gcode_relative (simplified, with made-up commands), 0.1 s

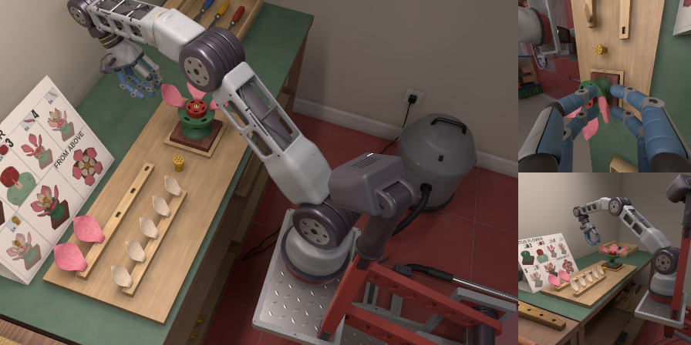R 842 -232 208, -55 4 -83, 83 -3 -55, 17, tips 18 -17 147, 18 16 147, -18 16 146, -18 -16 146. Base. Camera 357 686 1147, 11 -62 -78, -96 -28 9

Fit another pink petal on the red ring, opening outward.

G91 G1 X3.0 Y27.5 Z-2.9 A0.0 B0.0 C0.0 S17.2
